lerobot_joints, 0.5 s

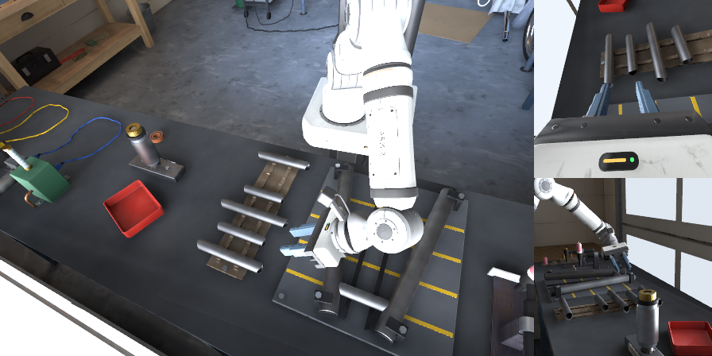R joints -18 40 90 -53 79 -39, 632 7 107, 3 -81 -59, -99 7 -15, 41. Torso joints 430. Camera 914 143 696, -56 -32 -76, -35 93 -13
{"j1.pos": -18.4, "j2.pos": 39.7, "j3.pos": 89.7, "j4.pos": -52.6, "j5.pos": 78.6, "j6.pos": -38.6, "grip.pos": 37, "t1.pos": 429.9}

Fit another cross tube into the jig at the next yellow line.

{"j1.pos": -10.4, "j2.pos": 37.5, "j3.pos": 96.3, "j4.pos": -56.1, "j5.pos": 72.6, "j6.pos": -41.6, "grip.pos": 37, "t1.pos": 429.9}
